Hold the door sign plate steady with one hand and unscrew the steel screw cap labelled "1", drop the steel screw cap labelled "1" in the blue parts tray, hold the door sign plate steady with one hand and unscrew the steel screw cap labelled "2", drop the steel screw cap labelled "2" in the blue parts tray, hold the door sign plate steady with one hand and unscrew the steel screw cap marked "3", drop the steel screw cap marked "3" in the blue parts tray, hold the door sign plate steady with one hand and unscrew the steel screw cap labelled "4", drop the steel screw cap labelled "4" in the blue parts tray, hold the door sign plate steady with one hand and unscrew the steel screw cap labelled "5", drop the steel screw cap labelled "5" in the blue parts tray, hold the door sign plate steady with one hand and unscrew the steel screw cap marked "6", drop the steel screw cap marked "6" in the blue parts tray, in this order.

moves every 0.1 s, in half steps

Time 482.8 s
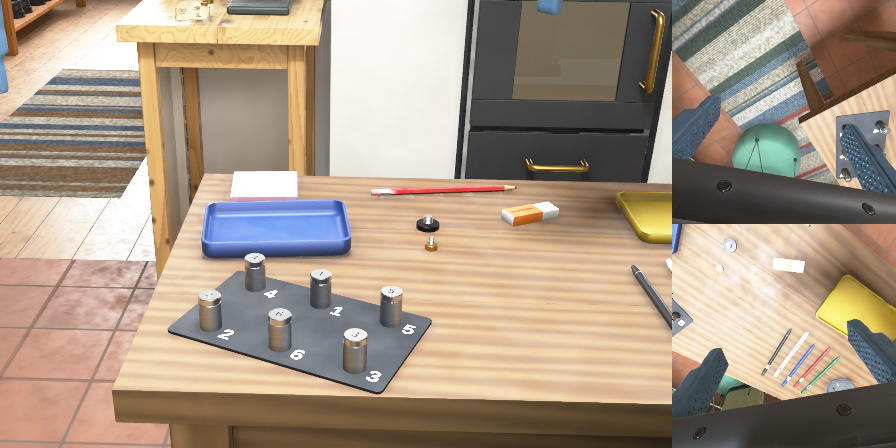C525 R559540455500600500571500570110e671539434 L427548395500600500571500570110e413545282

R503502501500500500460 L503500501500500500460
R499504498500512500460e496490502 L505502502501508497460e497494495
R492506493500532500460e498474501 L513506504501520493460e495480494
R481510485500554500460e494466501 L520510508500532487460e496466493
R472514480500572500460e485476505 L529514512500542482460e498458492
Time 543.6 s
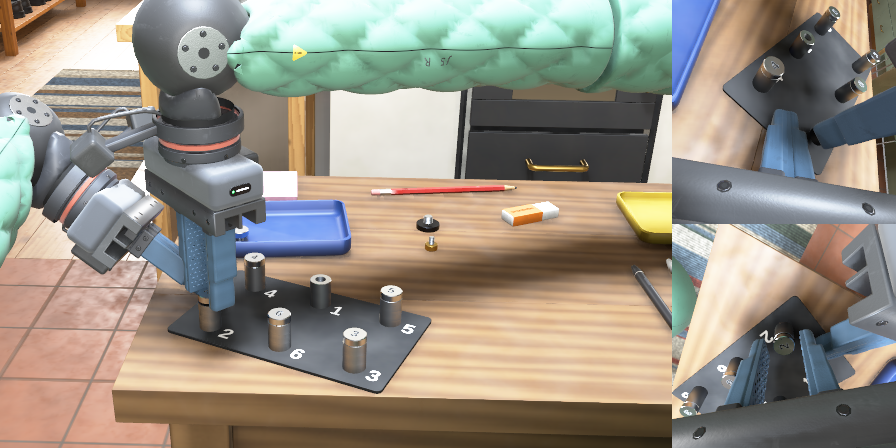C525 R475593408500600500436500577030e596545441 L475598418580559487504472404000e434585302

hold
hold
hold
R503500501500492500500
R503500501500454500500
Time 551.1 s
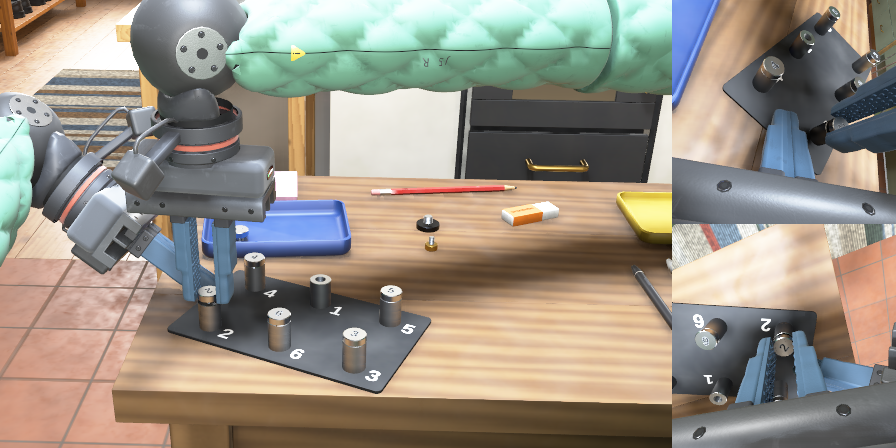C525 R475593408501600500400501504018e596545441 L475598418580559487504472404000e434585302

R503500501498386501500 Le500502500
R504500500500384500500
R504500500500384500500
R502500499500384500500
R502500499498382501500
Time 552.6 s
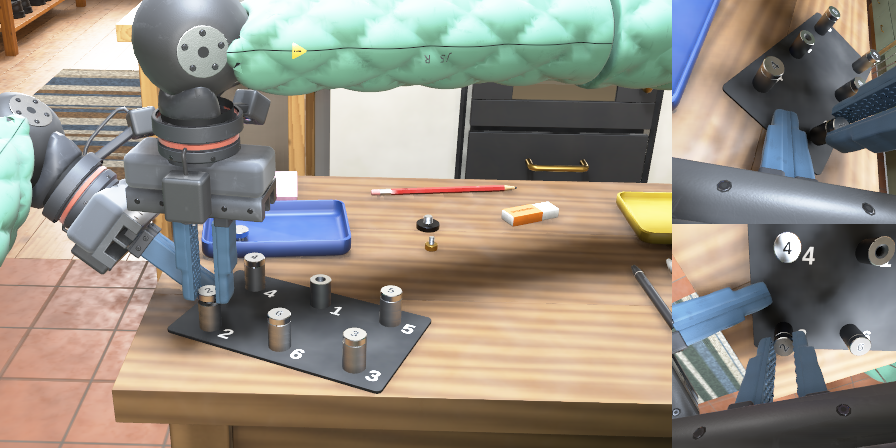C525 R475593408500600500600500495018e596544441 L475598418580559487504473404000e434585302

R503500501500382500500
R503500501500384500500
R503500501500384500500
R503500501500386500500e495492498
R503500501500386500500
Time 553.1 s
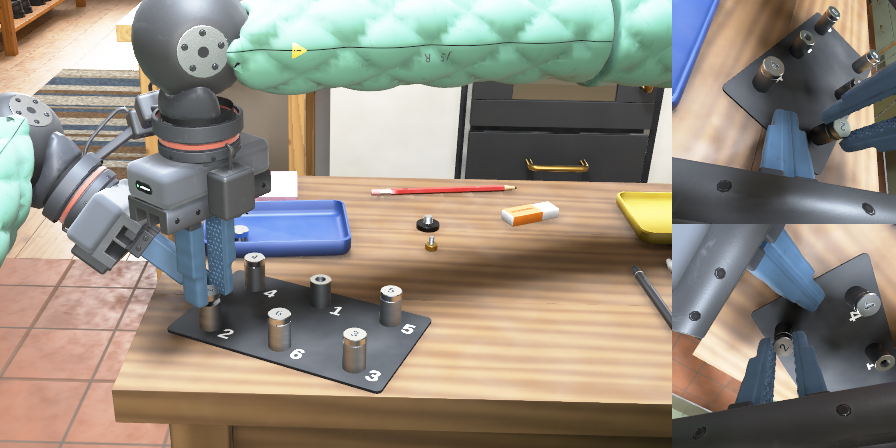C525 R475593408500600500555500584018e596544441 L475598418580559487504472404000e434585302

R503500501500392500515
R502500499500432500512
hold
hold
R503502501500508500500
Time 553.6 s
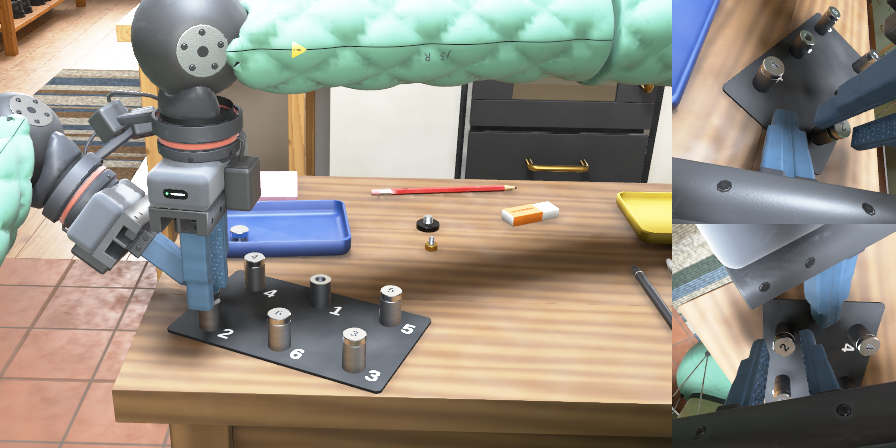C525 R475593408500600500517500598030e596543441 L475598418580559487504473404000e434584302

R503502501500546500500
R503500501500588500500
R502500499500612500500e490496498
R504500498500618500500
R502500499500616500500
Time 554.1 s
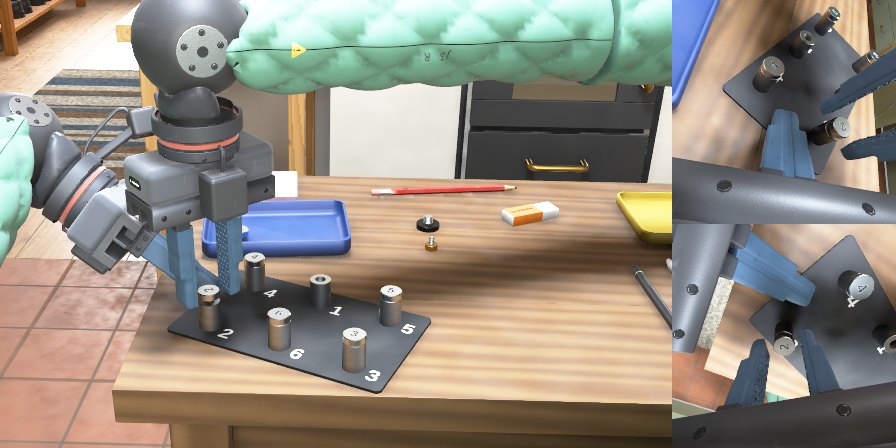C525 R475593408500600500584500554030e596543441 L475598418580558487504473404000e434585302

R503500501500616500500
R503504501502616499500
R503502501502618499500e493494499
R502500499501614502500
R503500501501616502500
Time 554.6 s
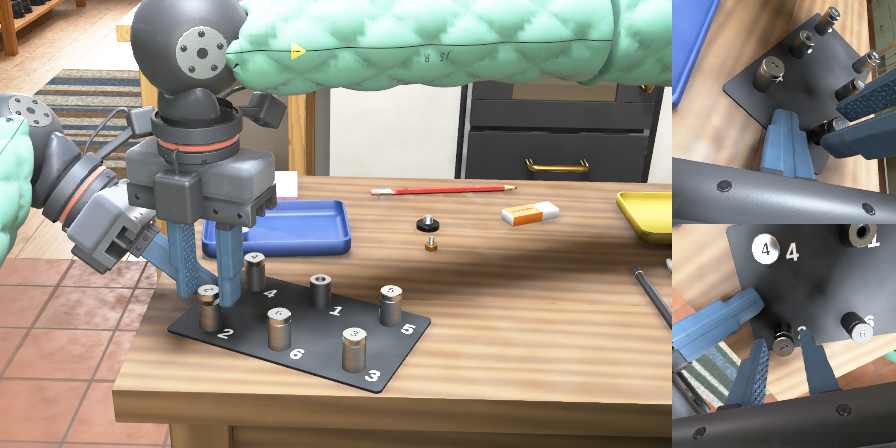C525 R475593408500600500589500455030e596543441 L475598418580558487504473404000e434586302

R503500501500616500500
R503502501500616500500
R502502499500616500500
R504500498500618500500
R502500499500616500500e495496498
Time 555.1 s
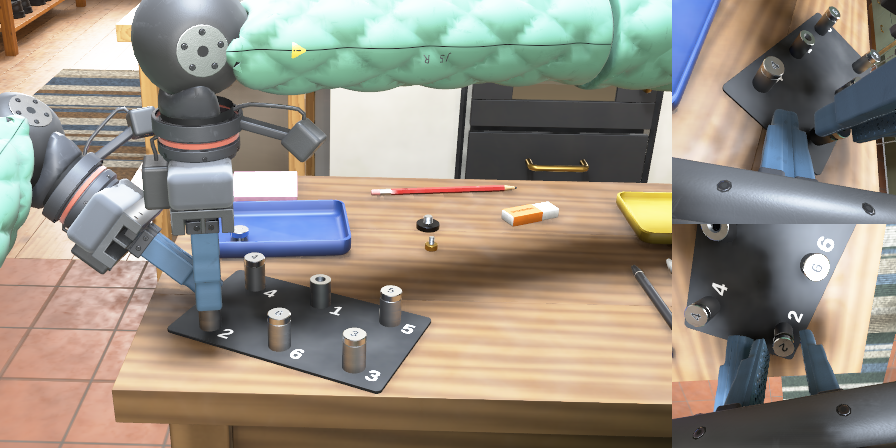C525 R475593408500600500516499401030e596545441 L475598418580559487504473404000e434586302

R503500501502616499500
R503502501502614499500
R504506498500614500500
R502500499501616502500e493496499 L504508498498500501500
R503500501502616499500
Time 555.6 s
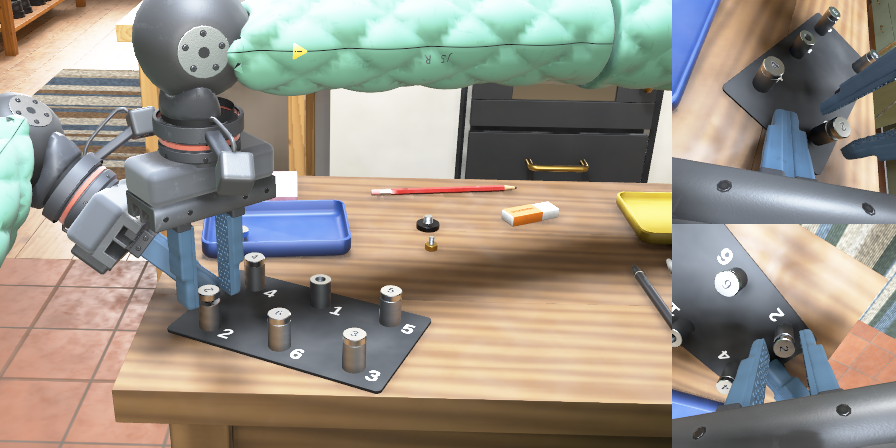C525 R475593407500600500417500445030e596544441 L475598418580558487504472404000e434585302

R503500501502616499500
R501498502500616500500
R503502501500614500500
R503502501500614500500
R502502499500614500500
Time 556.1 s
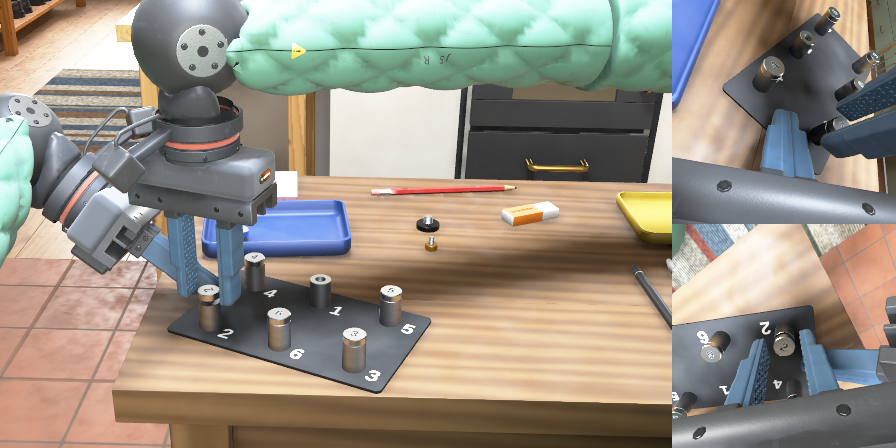C525 R475593408500600500406501535030e596545441 L475598418580558487504472404000e434586302

R502500499500608500500
R502500499502570499500
R503500501502528499500
hold
hold
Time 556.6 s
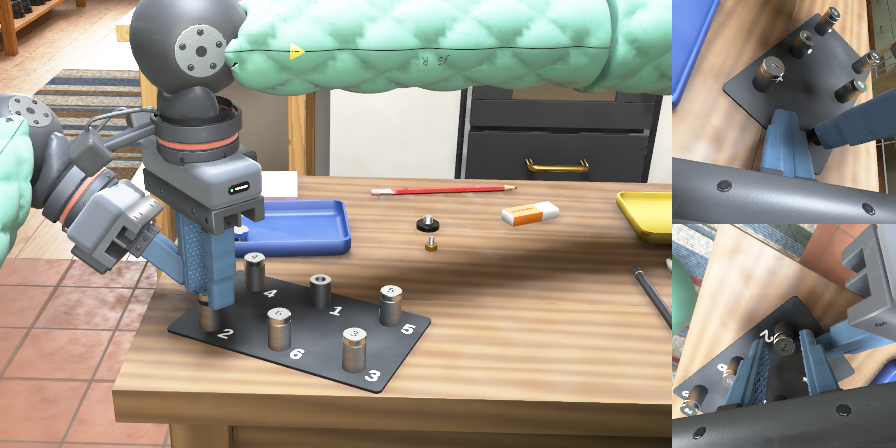C525 R475593408501600500436500577030e596546441 L475598418580558487504472404000e434586302

R502502499499498503471
hold
R504502500500500500500
hold
R504502500500492500500
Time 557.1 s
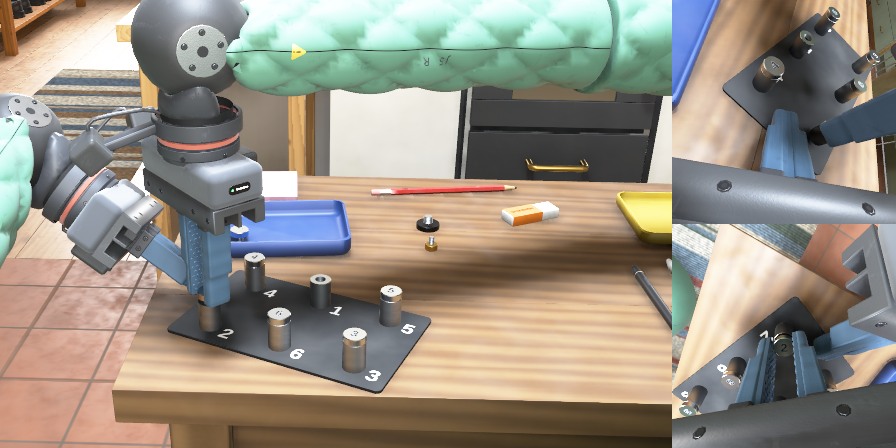C525 R474593408500600500435500576018e596546441 L475598418580558487504472404000e434586302

R504502500500454500500
R503500501500412500500
R503500501500390500500
R503500501500386500500
R503500501500384500500e493490499
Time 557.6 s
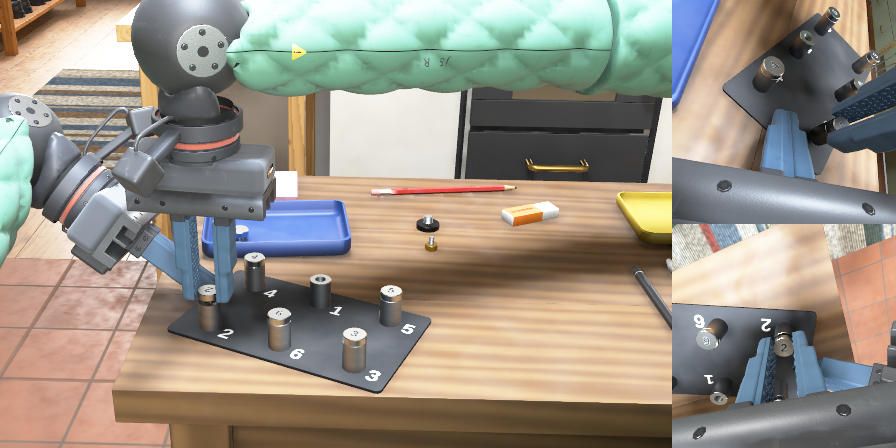C525 R475593408500600500400500503018e596546441 L475598418580558487504472404000e434586302

R503500501500384500500
R503500501500386500500
R503500501500386500500
R503500501500384500500
R503500501500386500500
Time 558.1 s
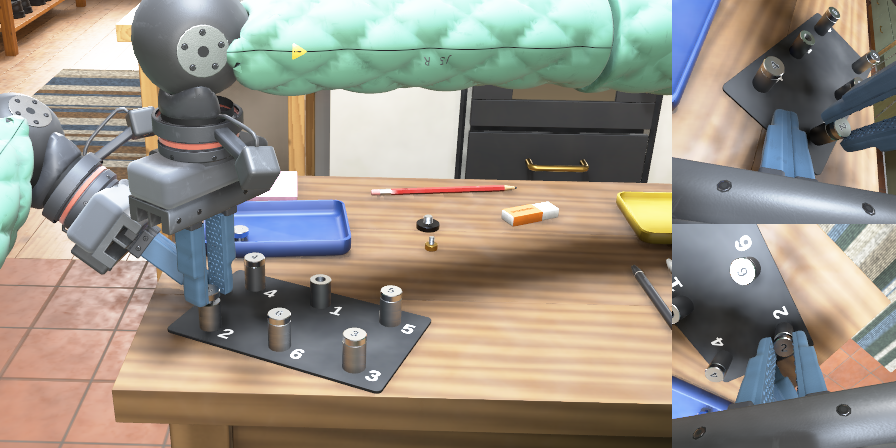C525 R475593408500600500447500415018e596546441 L475598418580558487504472404000e434586302

R503500501498386501500e495494498
R502500499498384501500 Le501498497
R502500499500386500500
R502500499500386500500e493496499
R502500499500384500500
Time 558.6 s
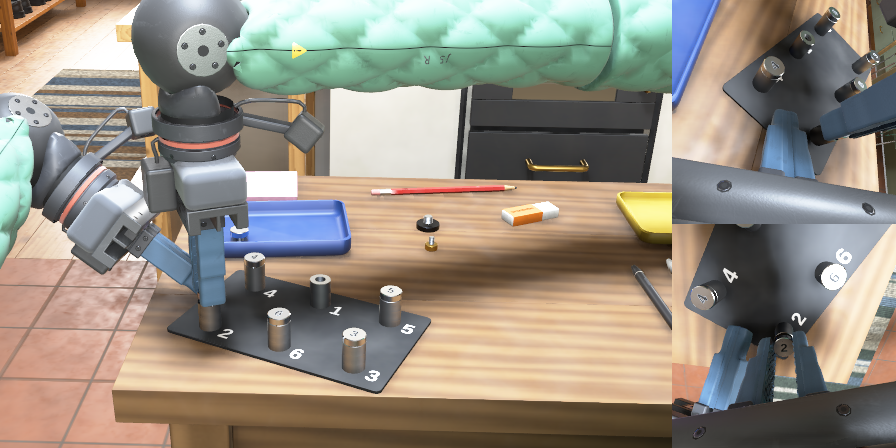C525 R475593408500600500546500411018e596545441 L475598418580558487504472404000e434586302

R502500499500384500500
R504500498500386500500
R504500498498382501500
R504500498497384499500e490496498
R504500498499384498500 Le500500500
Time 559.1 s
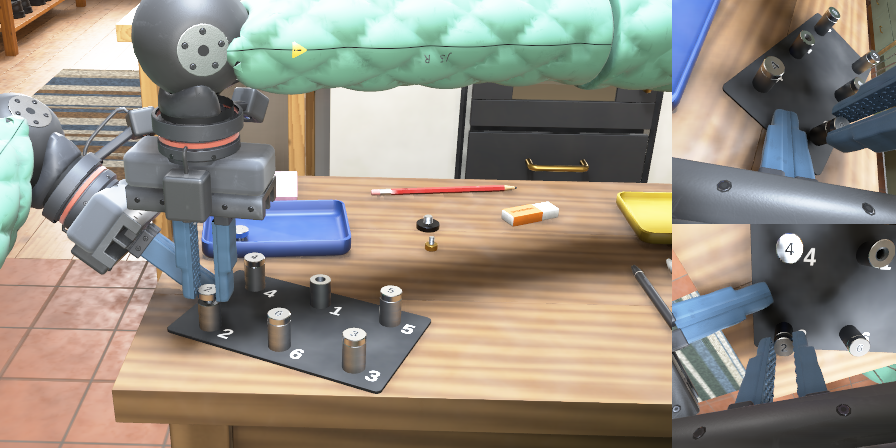C525 R475593408500600500600500495018e596545441 L475598418580558487504472404000e434587302

R504500498500384500500
R504500498500384500500
R503500501499386498500
R503500501497386499500
R503500501498386501500
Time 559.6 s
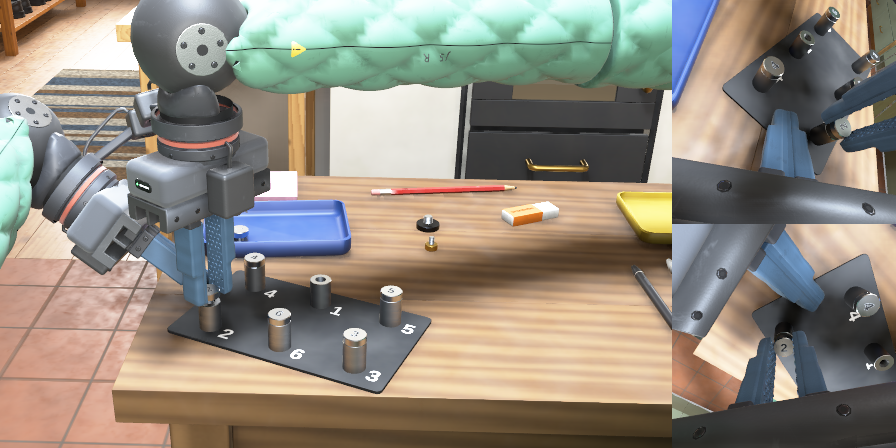C525 R475593408500600500555500583018e596544441 L475598418580558487504472404000e434586302

R503500501500392500514
R503500501500428500512
hold
hold
R502502499500508500500
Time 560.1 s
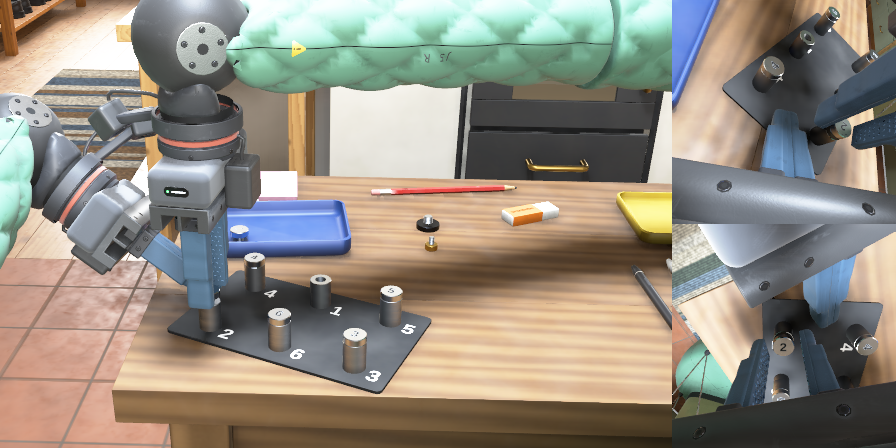C525 R475592408500600500517500599030e596545441 L475598418580558487504472404000e434586302

R502502499500546500500
R503502501500588500500e493492499
R503500501500612500500
R503500501500616500500
R502500499500614500500
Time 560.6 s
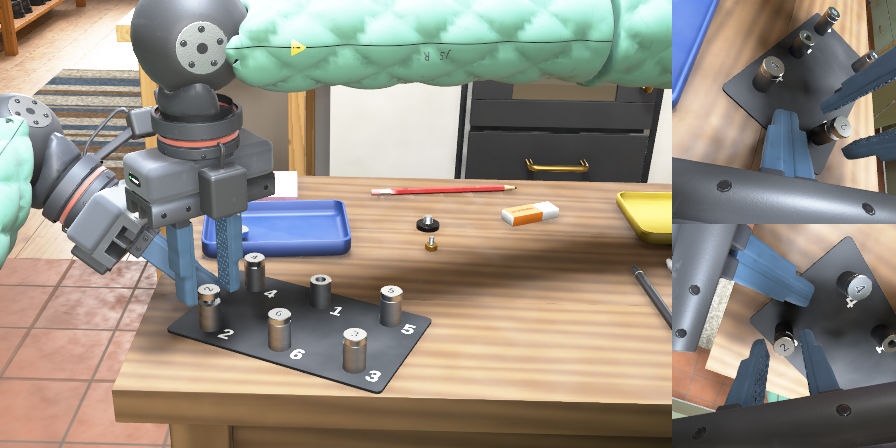C525 R475592408500600500584500554030e596544441 L475598418580558486504472404000e434587302

R503502501500616500500
R503500501502614499500
R503500501502616499500
R502502499501614502500
R504502498501616502500e497498499
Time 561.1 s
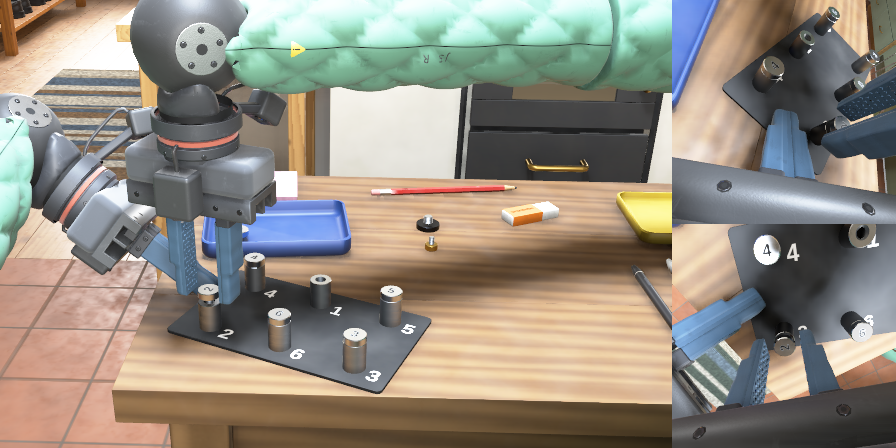C525 R475592408500600500593500464030e596545441 L475598418580558486504472404000e434587302

R504502498500616500500
R503500501500614500500
R503504501500614500500
R501500502502616499500e493494499
R502502499502614499500
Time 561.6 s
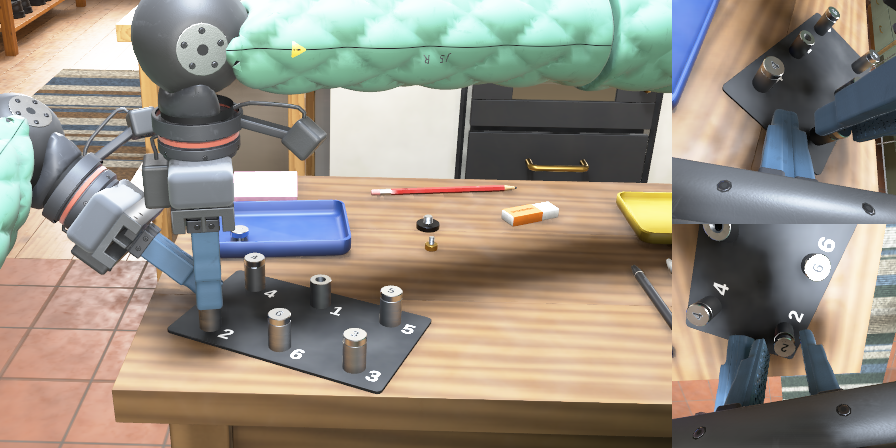C525 R475593408501600500506500400030e596545441 L475598418580558486504472404000e434586302

R502500499501616502500
R503500501501616502500
R503502501500616500500
R503502501500614500500e487496497
R503500501500616500500
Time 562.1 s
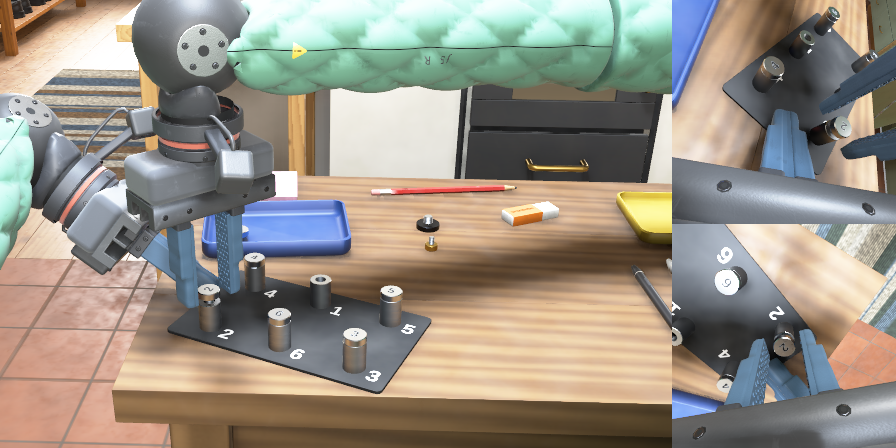C525 R475593408500600500423500437030e596545441 L475598418580558486504472404000e434586302

R503500501500614500500
R502500499500614500500
R502502499500616500500
R502502499502616499500e492496497
R503502501502618499500
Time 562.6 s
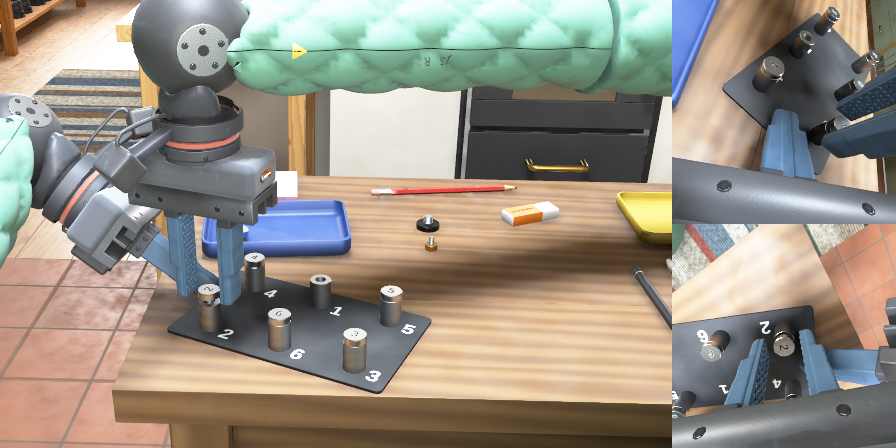C525 R475592408500600500410500544030e596546441 L475598418580558486504472404000e434586302

R503500501500610500500
R504504498500568500500
R503500501500528500500
hold
hold
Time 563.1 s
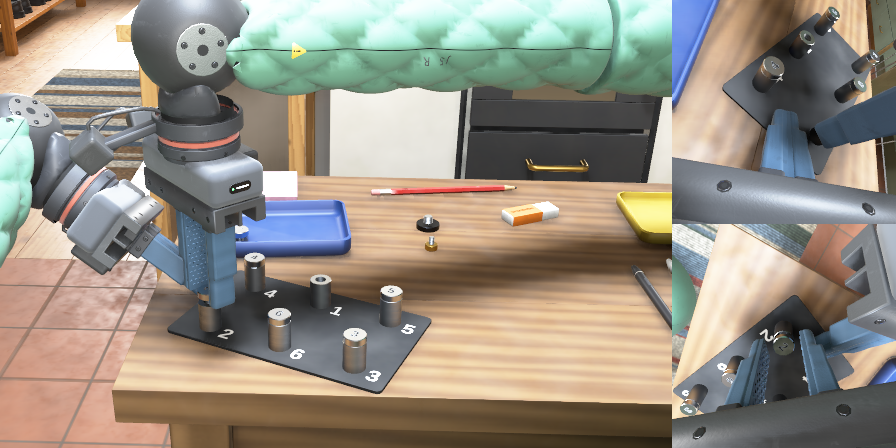C525 R475592408501600500436500577030e596546441 L475598418580558486504472404000e434585302

R502500499500500500470
hold
hold
hold
hold
hold
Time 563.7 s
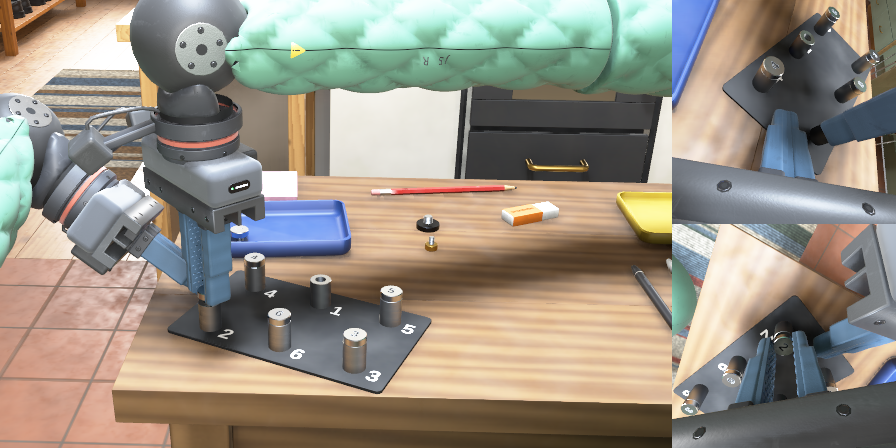C525 R475592408501600500436500577018e596546441 L475598418580558486504472404000e434585302

R503502501498492501500
R503502501498454501500
R503502501500416500500
R503502501500396500500
R503502501500392500500
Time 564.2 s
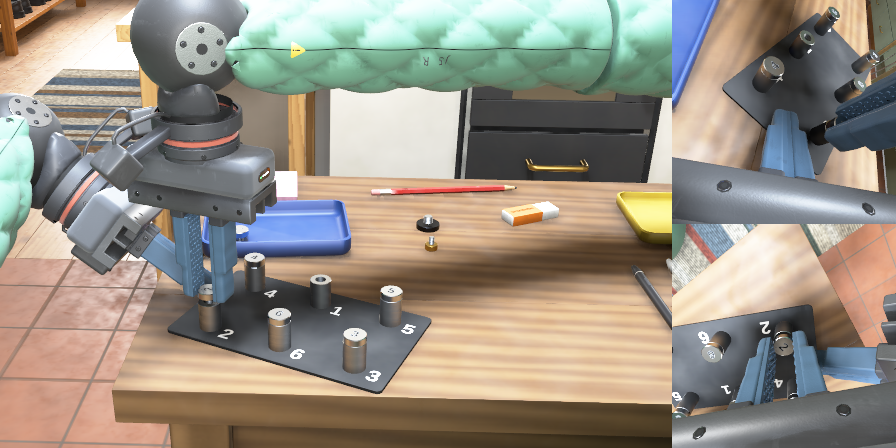C525 R475592408501600500404501527018e596546441 L475598418580558487504472404000e434585302

R503502501500388500500e493490499
R503502501498390501500
R503502501498390501500
R503502501500390500500
R503502501500392500500
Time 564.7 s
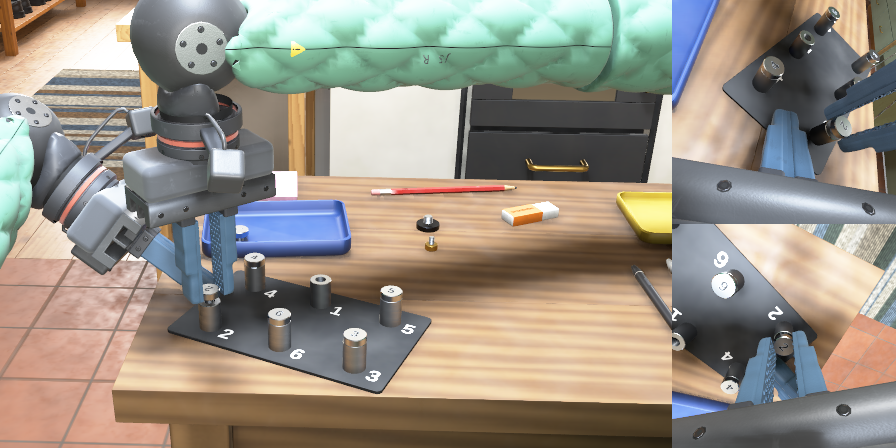C525 R475592408501600500425500434018e596546441 L475598418580558487504472404000e434585302

R503502501500388500500
R503502501498388501500e493490499
R503502501498390501500
R503502501500388500500
R503502501500388500500
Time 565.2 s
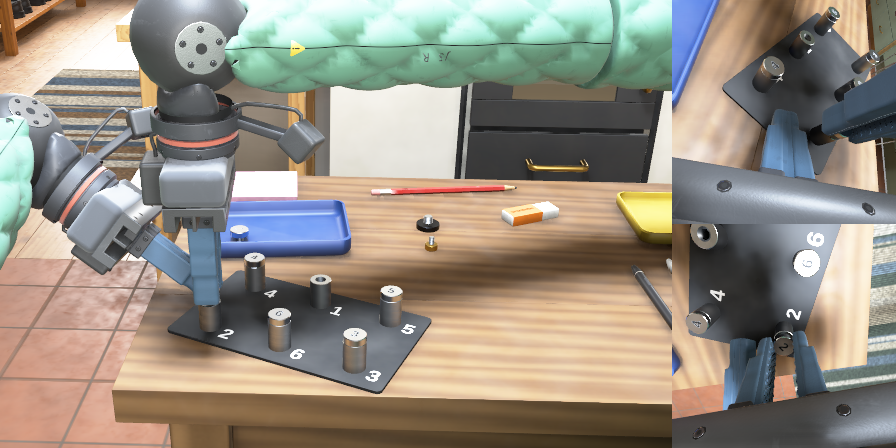C525 R475592408501600500516500401018e596545441 L475598418580558486504472404000e434586302

R503502501498388501500
R503502501498390501500e495496498
R503502501500388500500
R503502501500390500500
R503502501500390500500
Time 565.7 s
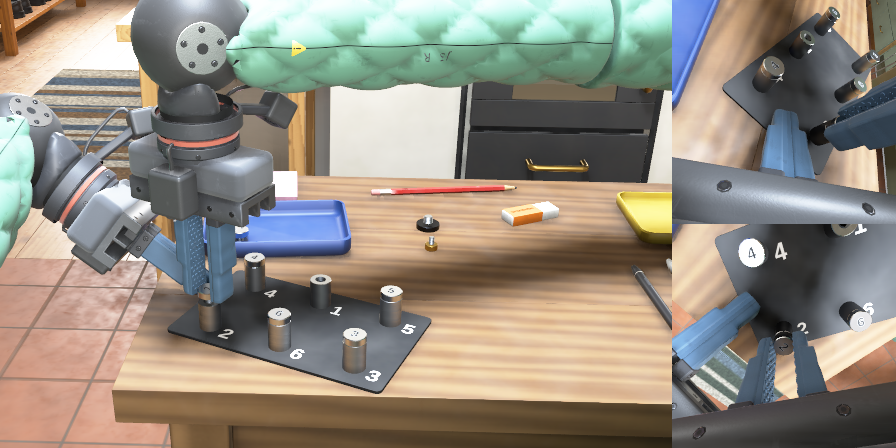C525 R475592408500600500591500459018e596544441 L475598418580558487504472404000e434585302

R503502501500392500500
R503502501500388500500
R503502501500388500500e490492498
R503502501500390500500
R503502501500388500500
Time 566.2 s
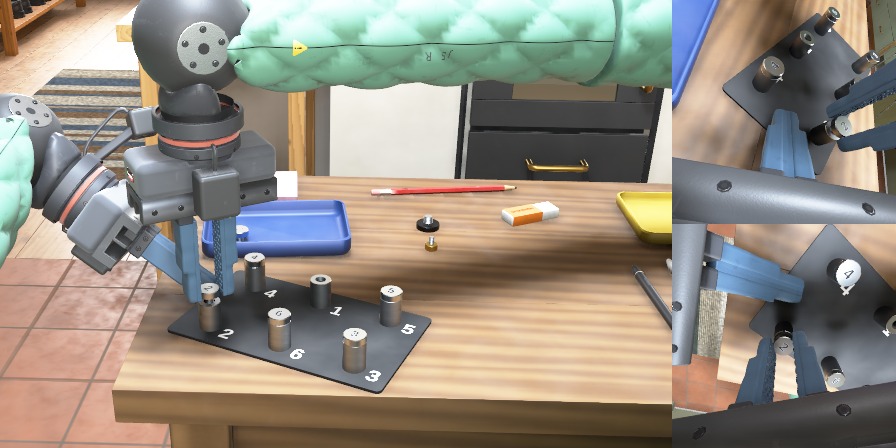C525 R475592408500600500583500556018e596544441 L475598418580558487504472404000e434585302

R503502501499390498500
R503500501499398498500
R502498499500432500500
R502494499
R502488499
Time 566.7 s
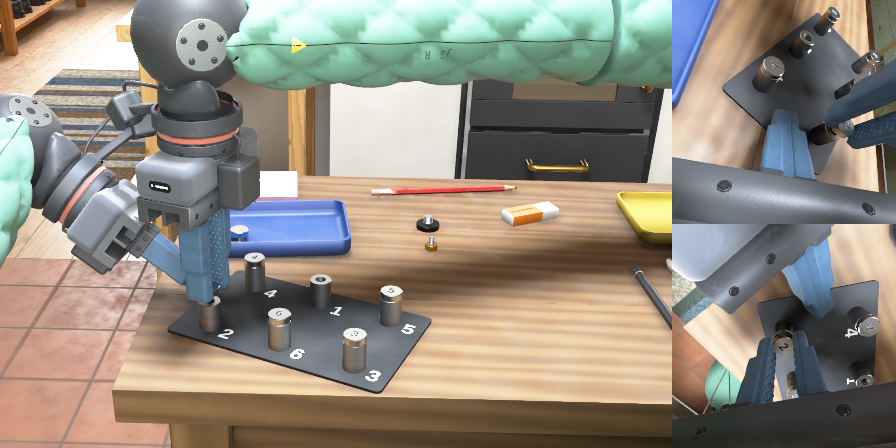C525 R475591408500600500538500592018e596544441 L475598418580558486504472404000e434585302

R503486501
hold
hold
R502502499
hold
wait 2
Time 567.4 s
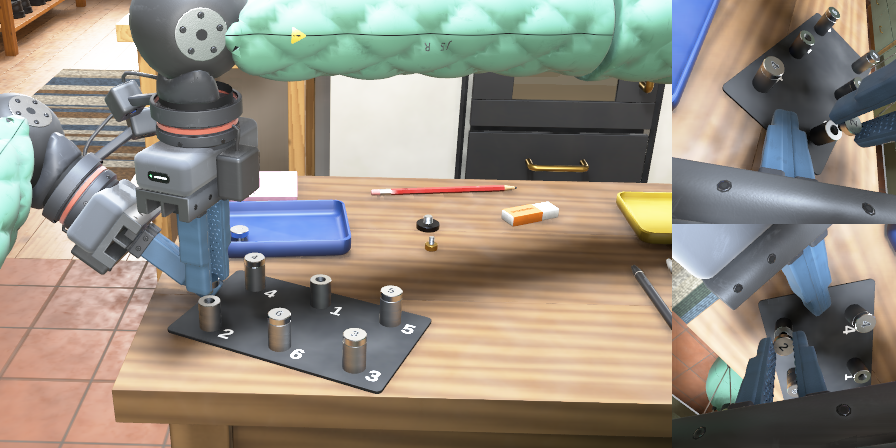C525 R475590408500600500539500592018e596543441 L475598418580558487504472404000e434585302

R502486504498518501500e496486500 Le499500498
R502468513498540501500
R503448537500566500500
R503440564500584500500
R503450595500592500500
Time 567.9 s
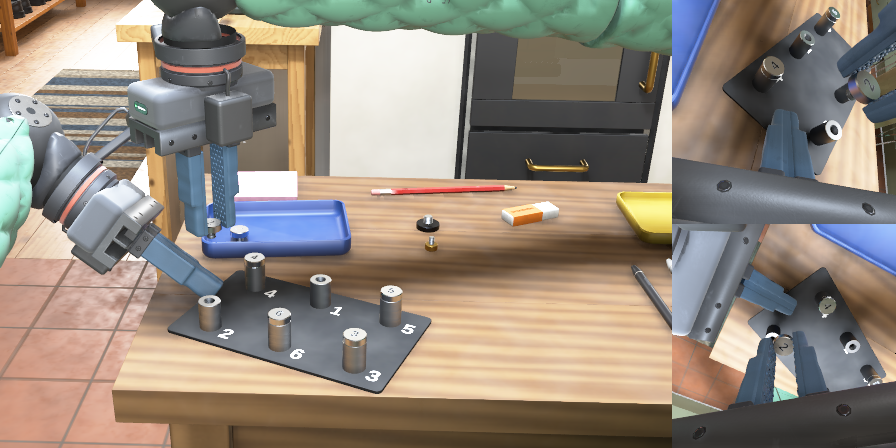C525 R475579417500600499579500562018e598538441 L475598418580558487504472404000e434585302

R503470617500594500500
R502492629500596500500e507486501
R501514627502596499500
R502540615502596499500
R502562593503594501500
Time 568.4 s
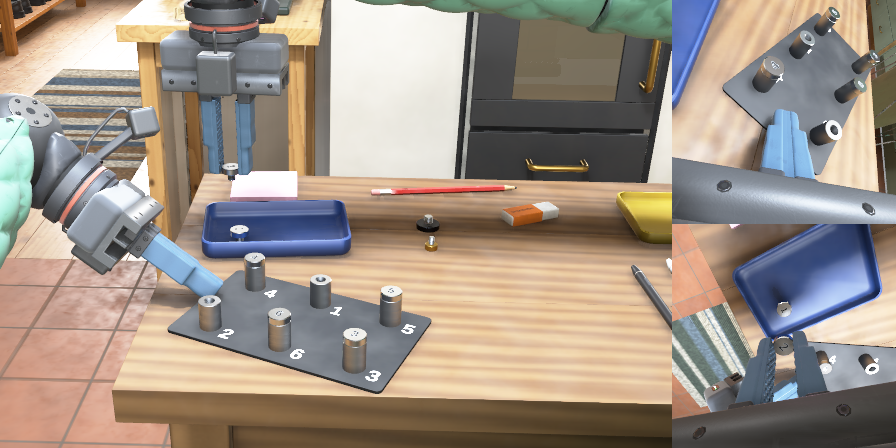C525 R475582448501600499598499480018e600537442 L475598418580558486504472404000e434586302

R503574564503594501500
R503570537503590501500
R502556517502576499500
R502534508500554500500
R501518502501530502500
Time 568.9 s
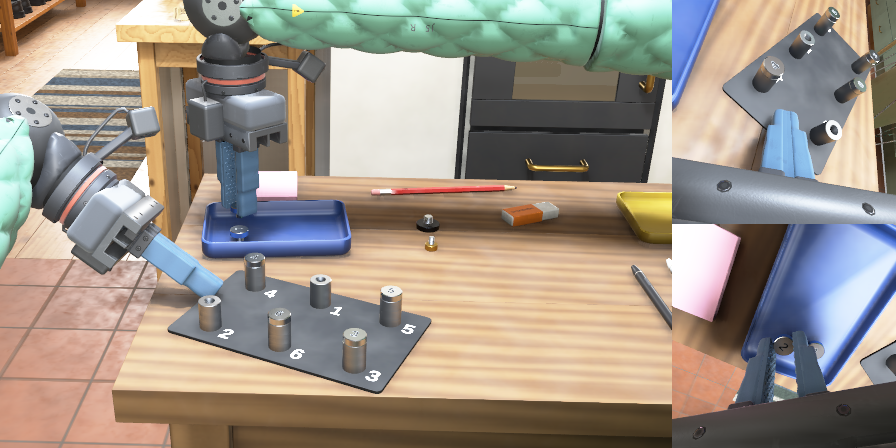C525 R475595456500600499565499424018e601544442 L475598418580558486504472404000e434586302

R502508499
hold
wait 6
R502500499500500500515
R502500499500500500512
hold
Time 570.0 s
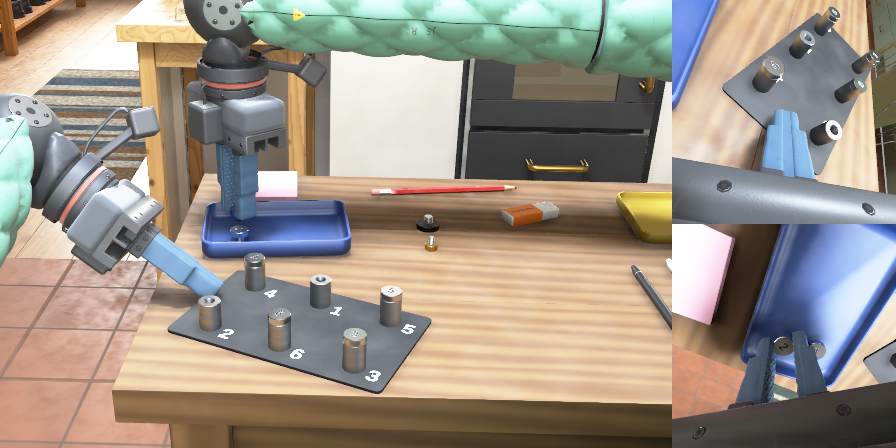C525 R475595456500600500564500423026e601544442 L475598418580558487504472404000e434586302

hold
R503492496500512500500
R507478492500532500500
R516462474500554500500
R529456447500576500500e521474505
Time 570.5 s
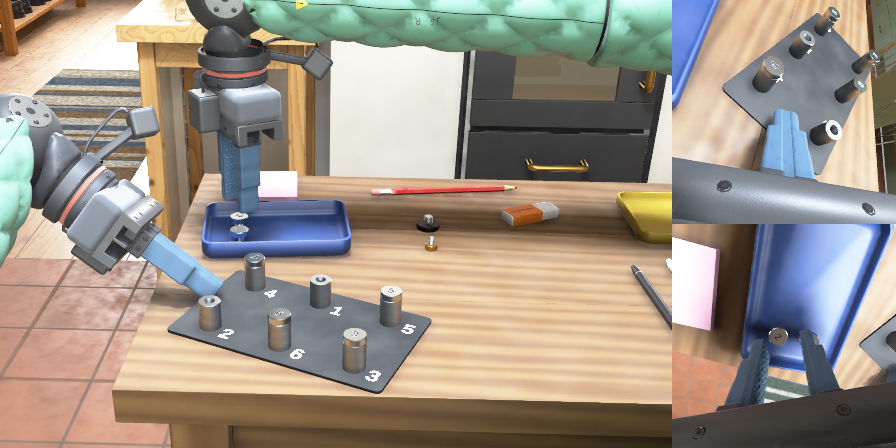C525 R476592454500600500551500414030e602543442 L475598418580558486504472404000e434586302

R540456424500588500500e531474504
R549466411500590500500e531486504
R554480402499588498500e533494504
R554490397499588498500
R554496397500588500500
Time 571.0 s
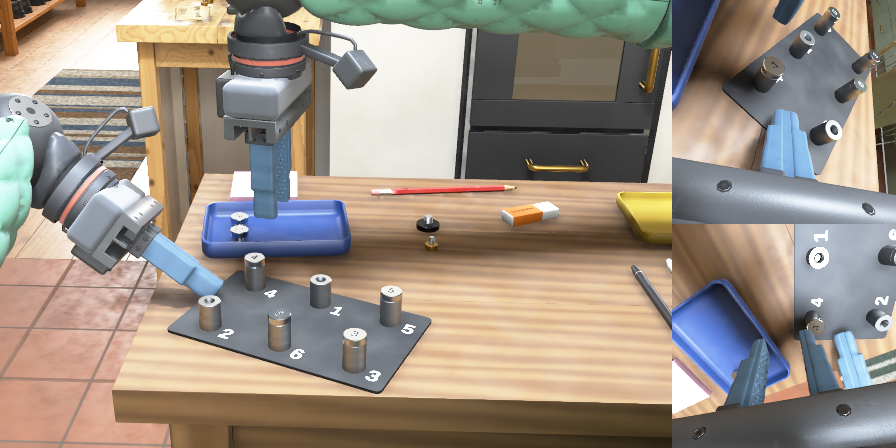C525 R487583430500600500470500405030e612539443 L475598418580558487504472404000e434585302

R555502396500588500500
R556508398497588499500
R554512399497588499500
R549518406497588499500e512502501
R546524412500590500500e504502500
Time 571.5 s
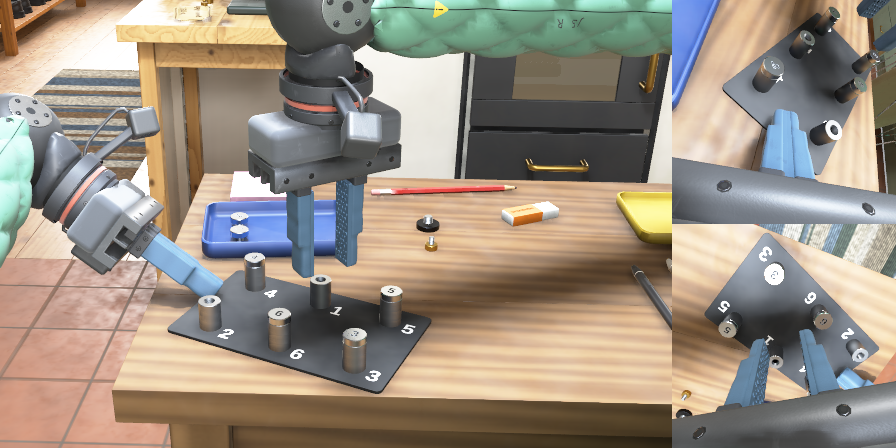C525 R500585403500600500411500455030e620540443 L475598418580558487504472404000e434585302

R537528435500594500500e503504501
R524530459497600499500e497512499
R511526481497604499500e496506502
R505526493500604500500
R502520499500590500500
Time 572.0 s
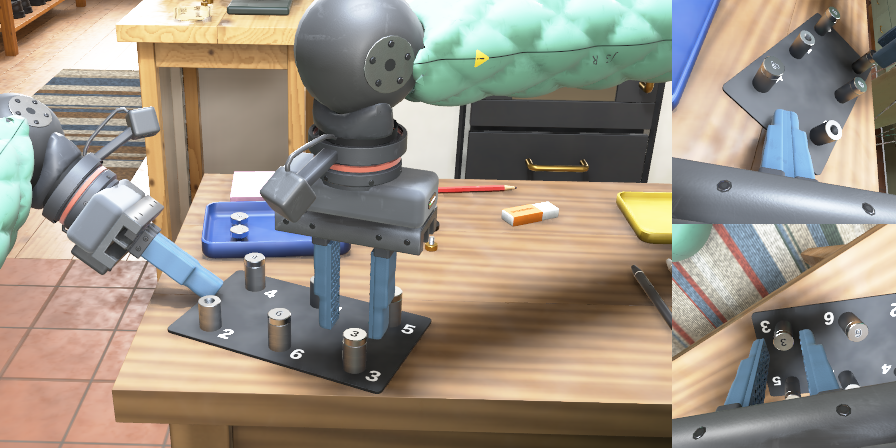C525 R505592393500600500409500542030e621542443 L475598418580558487504472404000e434586302

R503514501500568500500
R503510501500540500500
R503506501500518500500
hold
hold
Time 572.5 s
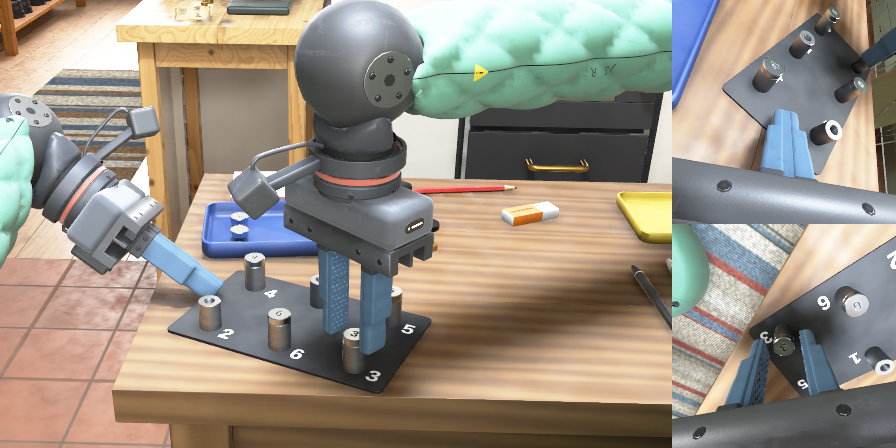C525 R505593393500600500429500570030e621543443 L475598418580558487504472404000e434586302

hold
R504502500500500500470
R505504502
hold
R503502501
R503502501500492500500
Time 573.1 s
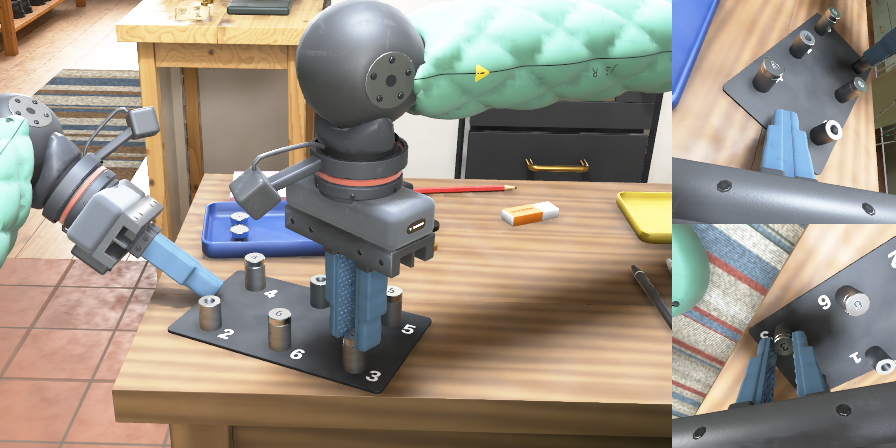C525 R505593393500600500429500570017e621543443 L475598418580558487504472404000e434586302

R503502501500452500500
R503502501500410500500e493496499
R503502501500388500500
R503502501498386501500
R501502502498386501500e494498501
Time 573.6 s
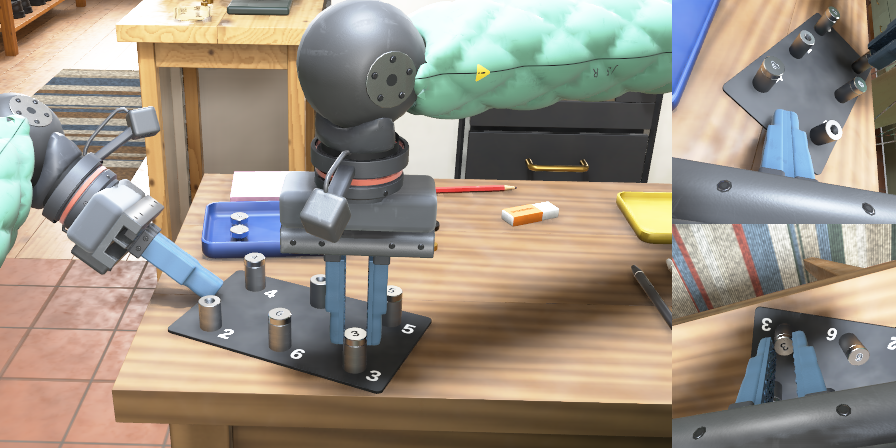C525 R506593393500600500400500504017e621543443 L475598418580558487504472404000e435584302

R501502502500386500500
R501502502500382500500
R501502502501386502500e493498499
R500502500501386502500
R500502500499384503500
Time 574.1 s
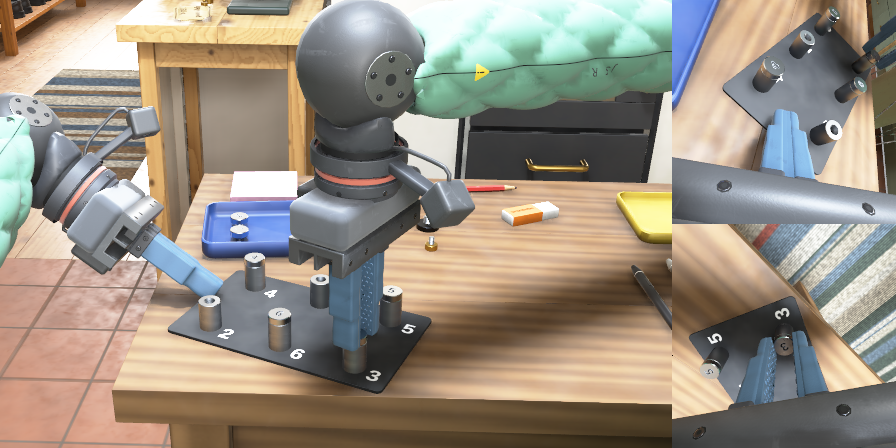C525 R506593394501600500455500411017e621543443 L475598418580558487504472404000e434585302

R500502500498384501500e494494501
R502502499498384501500
R502502499498384501500
R502502499498384501500e496500500
R502502499498386501500
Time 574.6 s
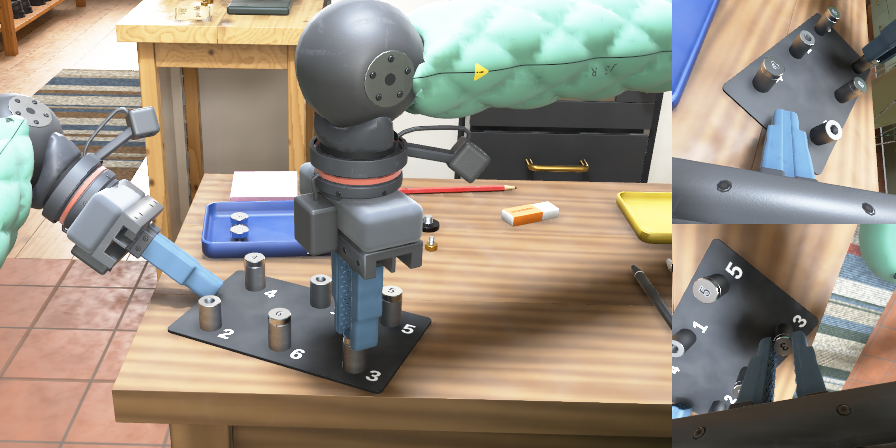C525 R506593394501600500554500416017e621543443 L475598418580558487504472404000e434586302

R502502499498384501500
R502502499498384501500e494498501
R502502499498384501500
R502502499498384501500
R502502499500384500500e493496499
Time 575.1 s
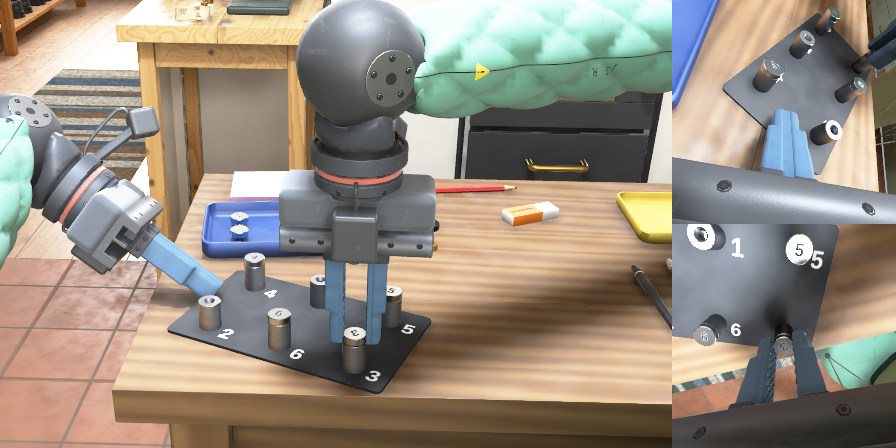C525 R506593394500600500600500505017e621543443 L475598418580558487504472404000e434586302

R502502499500382500500
R502502499500384500500
R503502501498384501500e496496500
R503502501497384499500
R504502500500384500500
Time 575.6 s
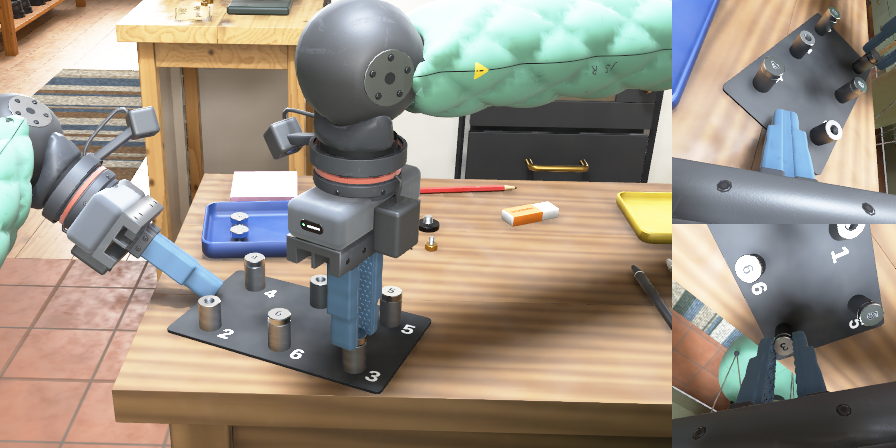C525 R505593393500600499546500589017e621543443 L475598418580558487504472404000e434585302

R503502501500392500514
R503502501500430500512
R503502501500470500500
hold
R503500501500508500500
